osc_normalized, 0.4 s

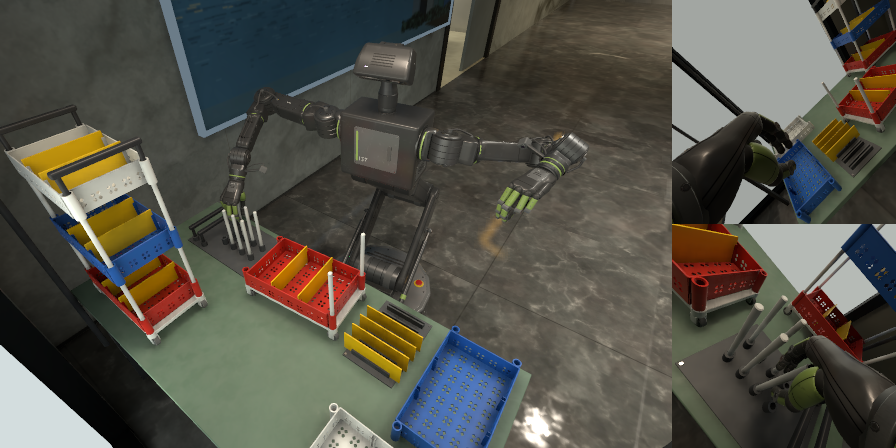R 366 -435 128, 1 0 -100, 98 21 1, 25, tips 15 27 125, 24 67 126, 7 67 125, -10 40 66, -22 39 59. L 281 452 402, 36 -17 -92, -83 40 -39, 16, tips 15 -31 124, 24 -62 125, 6 -62 125, -10 -40 66, -21 -39 59. Base. Camera 1128 451 1002, -66 -39 -64, -50 87 -2

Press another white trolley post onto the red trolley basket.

[-0.003, -0.006, -0.004, -0.006, 0.011, 0.000, 0.70, 0.000, 0.036, -0.001, 0.000, -0.037, 0.000, 0.000, -0.031, 0.000, 0.000, 0.000, 0.000, 0.000, 0.000, 0.000, 0.000, 0.000, 0.000, 0.000, 0.000, 0.000, 0.65, 0.000, 0.000, 0.000, 0.000, 0.000, 0.000, 0.000, 0.000, 0.000, 0.000, 0.000, 0.000, 0.000, 0.000, 0.000, 0.000, 0.000, 0.000]
